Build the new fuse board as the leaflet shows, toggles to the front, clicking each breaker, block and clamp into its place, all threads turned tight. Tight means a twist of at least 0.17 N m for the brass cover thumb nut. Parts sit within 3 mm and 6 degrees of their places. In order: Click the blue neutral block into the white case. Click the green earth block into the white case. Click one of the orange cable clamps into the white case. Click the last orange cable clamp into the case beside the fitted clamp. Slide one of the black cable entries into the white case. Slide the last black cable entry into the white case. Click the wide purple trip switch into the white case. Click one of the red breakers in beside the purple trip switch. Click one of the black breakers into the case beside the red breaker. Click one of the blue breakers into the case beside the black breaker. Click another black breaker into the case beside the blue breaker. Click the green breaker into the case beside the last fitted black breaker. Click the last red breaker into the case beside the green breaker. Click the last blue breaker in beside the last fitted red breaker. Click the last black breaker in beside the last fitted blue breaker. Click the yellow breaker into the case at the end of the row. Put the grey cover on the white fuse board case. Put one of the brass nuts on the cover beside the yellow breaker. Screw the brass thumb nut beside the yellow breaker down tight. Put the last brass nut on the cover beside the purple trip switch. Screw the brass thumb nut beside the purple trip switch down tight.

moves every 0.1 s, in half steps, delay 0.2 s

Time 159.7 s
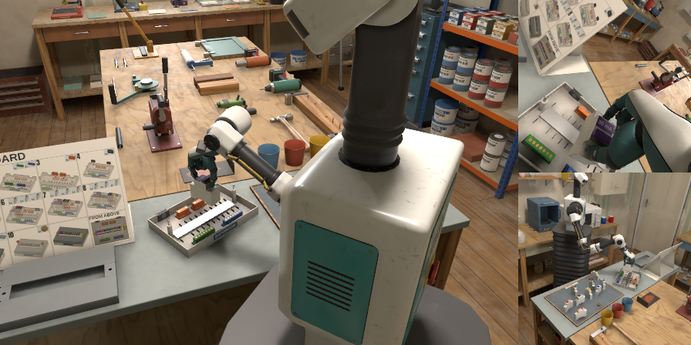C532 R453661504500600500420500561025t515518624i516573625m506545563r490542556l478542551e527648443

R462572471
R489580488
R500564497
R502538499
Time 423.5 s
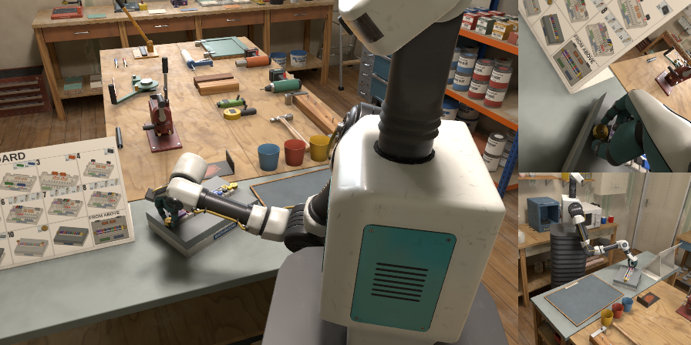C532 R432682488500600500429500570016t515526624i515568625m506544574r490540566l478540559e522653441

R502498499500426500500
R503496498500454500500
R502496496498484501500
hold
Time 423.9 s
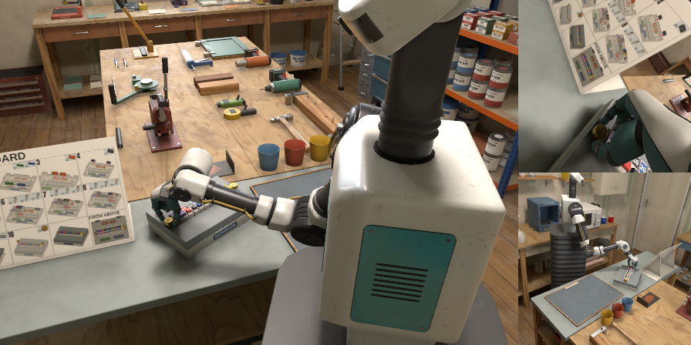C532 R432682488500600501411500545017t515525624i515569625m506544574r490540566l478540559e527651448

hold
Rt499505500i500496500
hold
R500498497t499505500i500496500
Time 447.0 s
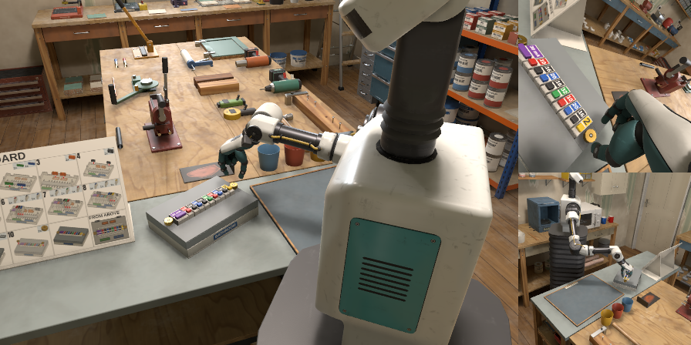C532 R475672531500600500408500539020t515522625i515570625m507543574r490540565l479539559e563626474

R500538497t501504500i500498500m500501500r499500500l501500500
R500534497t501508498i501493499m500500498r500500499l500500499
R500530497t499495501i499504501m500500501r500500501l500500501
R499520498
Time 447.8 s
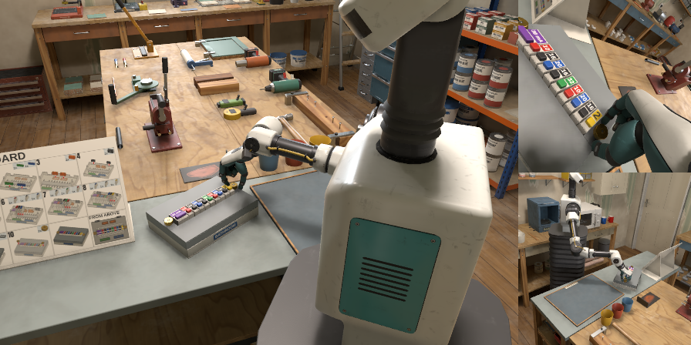C532 R475682531500600500408500539017t515525624i515569625m507543574r490540566l478539560e560632471

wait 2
Rt500506500i500491500
R499496498
Rt500506500i500495500
Rt500501500i500498500
Rt502516495i503484495m500500499r500500499l500500499
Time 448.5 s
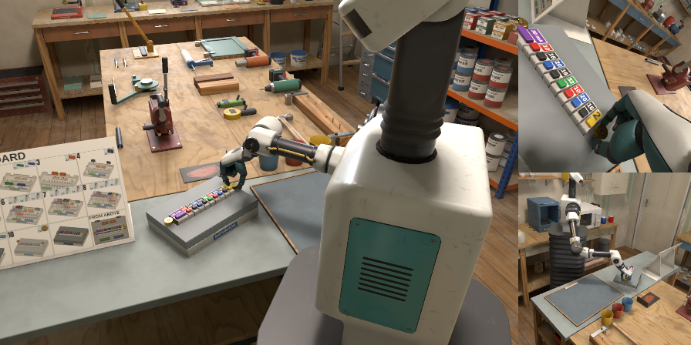C532 R475682531500600500408500539011t515528625i515565626m507543574r490540566l478539560e560632471

R500498497500502500500t504530488i506470487m500500497r500500497l501500497
R500498497500516500500t505538482i508462480
R500496497500530500500t504536483i508464481m500500497r500500497l501501497
R500496497500540500500t504536483i508463481m500500497r500500497
R500496497500542500500t505535484i507464482m500500497r500500497l500500498
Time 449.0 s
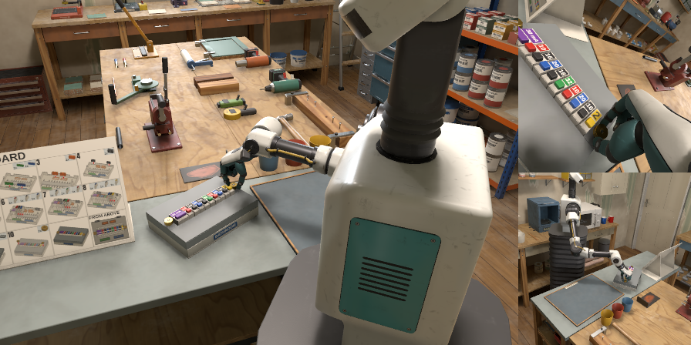C532 R475682531500600500411500545008t515531624i515563625m507544571r490540563l479539557e560632470

R500496497502544499500t507532486i507467484m500500497r500500497l500500498
R502496499502544499500t508529488i505470486m500500497r500500497l500500498
R502496499500542500500t509526490i504473489m500500497l500501498
R503496500500542500500t511523492i503476491m500500497r500501498l500501498
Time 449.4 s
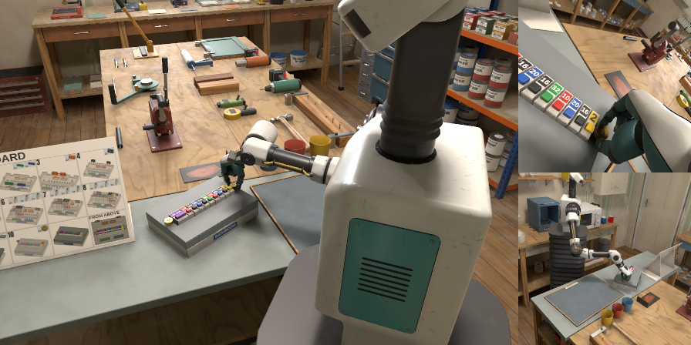C532 R475682531500600500428500569007t510531624i516563625m507544568r490540560l479540554e559637466

R502496499499544498500t512522492i502477491m500500497l500501498
R502496499500540497500t513521493i501479492m500501498r499501499
R499496496500526500500t512519494i502481493r499501499l500501499
Rt511520493i502480492
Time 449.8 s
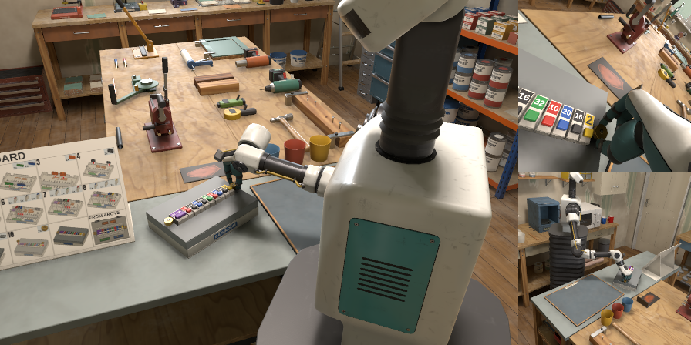C532 R476682531500600500451500587007t510531624i517562626m507544564r490541557l478541552e554641462

Rt510521493r500501499
R491494491500500500500t509523491i504478491r500502499
Rt509527489i505474488
Ri505473488
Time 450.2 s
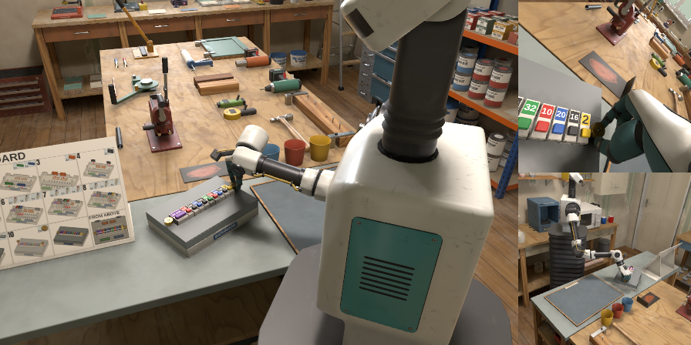C532 R477682532500600500458500591006t514532624i515561625m507545563r490542556l478542551e551642461

Rt509528489i506472488
Rt504514495i502485495
Rt500499500i500501500
Rt500498500i500502500
Rt501496500i500503500
Rt502493500i500505499m500500502r500499502l500499501
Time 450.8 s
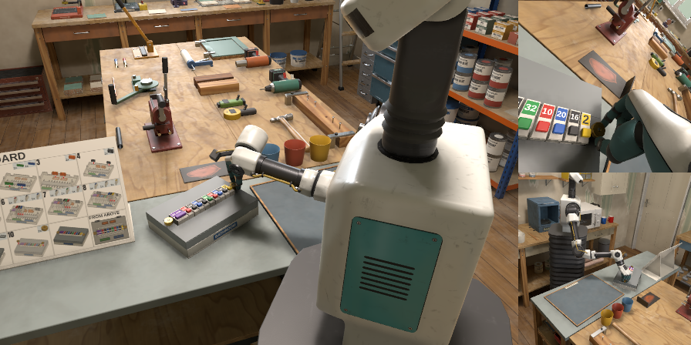C532 R477682531501600500458500591007t512532623i515563626m507545563r490543556l478542551e551643461

Rt503493500i500506499m500499505r500498506l501498505
Ri500505500m500500506r500499504l500499503
Rt501498501i500502501m499500506r500497504l501499505
Rm499500506r500498504l500499504
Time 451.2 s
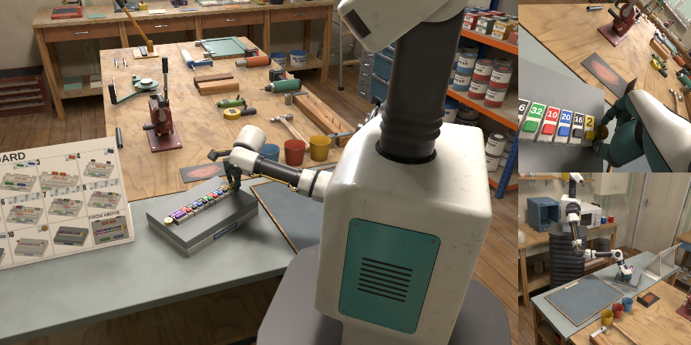C532 R475682531500600500458500591017t514525624i515569625m507544565r490542558l478541553e550643460

Ri500499500m500499504
Rm500500502r500500502
Rm500500501r500500502l501500501
R500490497500490500500m500500501
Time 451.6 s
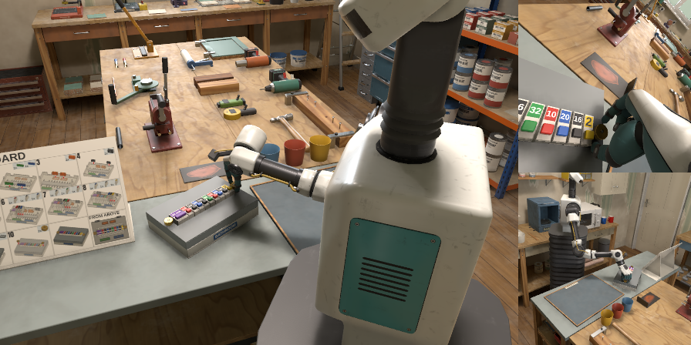C532 R475682531500600500458500591020t515522625i515571626m506543573r490540564l478539558e550643461

R500478497500474500500r500501501
R500460497500468500500
R502442496500478500500
R503428490500490500500
R505416479500494500500
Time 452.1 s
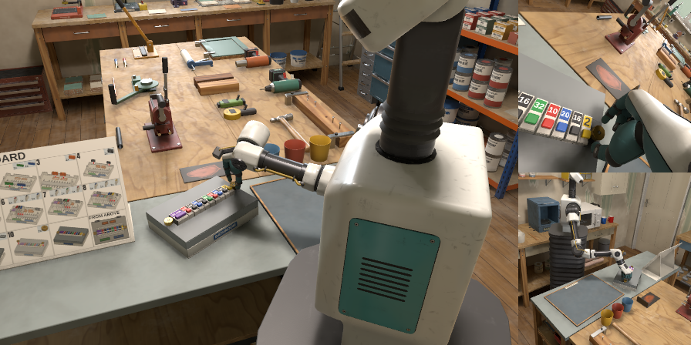C532 R475678531500600500446500584020t515522625i515571625m506543574r490540566l479539559e554640464

R508414473
R510416469500496500500
R508430473498496501500
R507446478
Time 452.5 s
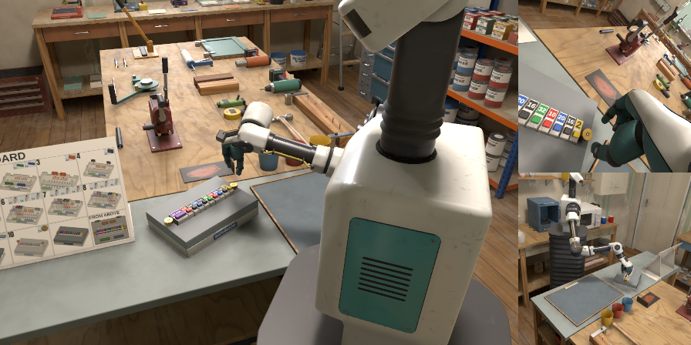C532 R476663528500600500441500581020t515522625i515571625m506543574r490540566l479539559e561632470

R502466486
hold
hold
hold
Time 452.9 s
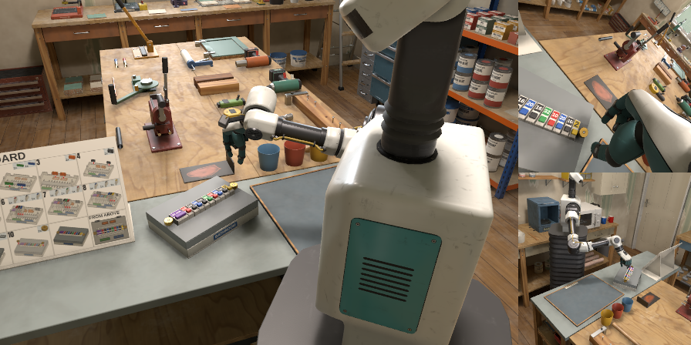C532 R478653524500600500440500580020t515522625i515571625m506543574r490540566l479539559e567622476

hold
hold
hold
hold
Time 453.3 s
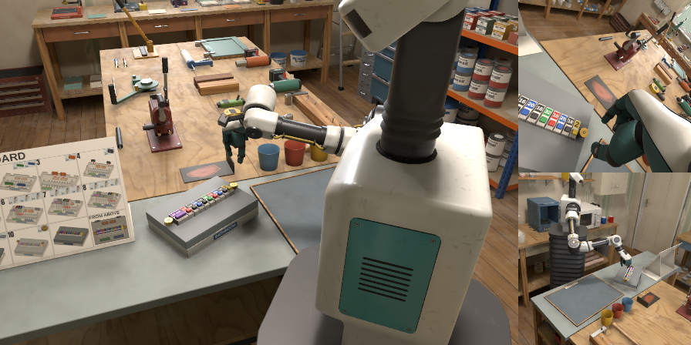C532 R478652524500600500440500580020t515522625i515571625m506543574r490540566l479539559e567622476

hold
hold
hold
hold
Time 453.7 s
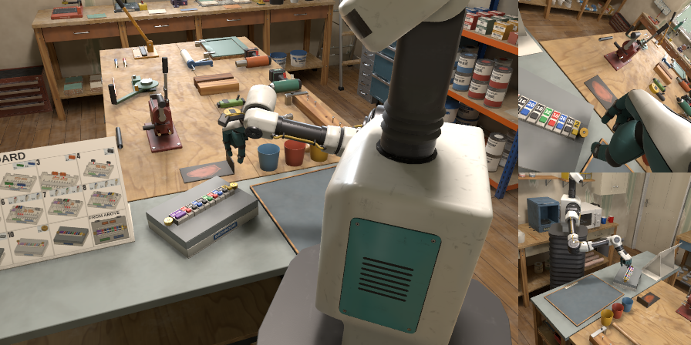C532 R478652524500600500440500580020t515522625i515571625m506543574r490540566l479539559e567622476

done
